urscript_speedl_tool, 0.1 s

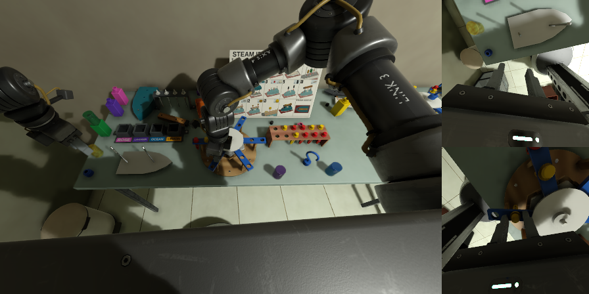R -11 525 299, -1 100 0, 24 0 97, 30. L -423 413 261, 0 100 0, 91 0 -42, 44. Base. Camera 1446, 0 84 54, 100 0 0

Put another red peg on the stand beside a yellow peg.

speedl(in_tool([-0.004, 0.002, -0.039, 0.00, 0.00, 0.00]), a=5) # right
rq_move(185) # right
speedl(in_tool([0.000, 0.000, 0.000, 0.00, 0.00, 0.00]), a=5) # left
rq_move(153) # left
set_base([0.000, 0.000, 0.00])
